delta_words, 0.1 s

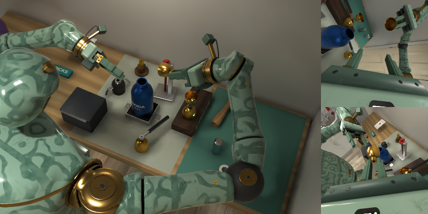R 62 886 765, -70 59 41, 65 29 70, 15. L -107 936 804, 81 33 -49, 1 -84 -54, 66. Base. Camera 1188, 2 81 59, 100 -2 0

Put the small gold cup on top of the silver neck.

R left 58 down 7 away 12 tipaway 13 ccw 3 tipleft 2 close 15 L left 14 up 30 away 25 tipnear 7 cw 2 tipright 14 B500500500
